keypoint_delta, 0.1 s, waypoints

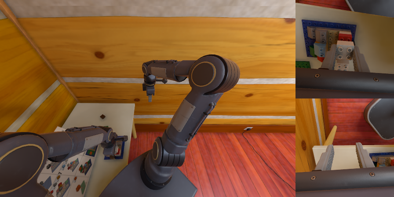R 13 491 464, 0 100 0, 7 0 -100, 43. L -204 665 187, 0 100 0, 4 0 -100, 30. Base. Camera 1524, 0 73 68, 100 0 0

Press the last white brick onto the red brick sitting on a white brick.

R500500499499499500501499500 L500500500498500529501500469 B500500500
